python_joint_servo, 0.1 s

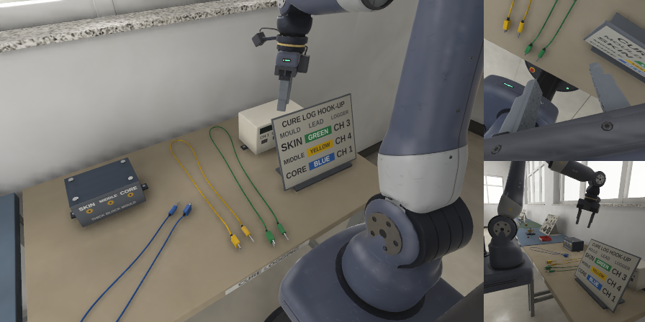R joints 12 22 83 8 85 -56, 446 -49 300, -15 17 -97, 66 -72 -23, 56. Torso joints 532. Base. Camera -18 364 645, 64 -40 -66, -53 -85 -1
arm.servo_j([0.207, 0.393, 1.447, 0.140, 1.488, -0.972])
arm.gripper.move(0.056)
torso.move(0.532)
base.move(0.000, 0.000, 0.000)

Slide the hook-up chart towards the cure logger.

arm.servo_j([0.294, 0.549, 1.275, 0.086, 1.610, -1.305])
